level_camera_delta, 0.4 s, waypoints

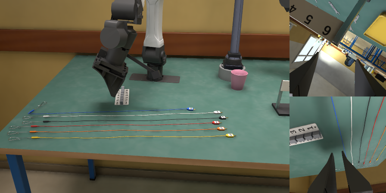R -95 373 771, -45 89 -4, 3 -3 -100, 18. L 633 308 700, -47 39 -79, 86 39 -32, 75. Camera 435, 0 45 89, 100 0 0

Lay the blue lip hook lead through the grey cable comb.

R485548487504497500500
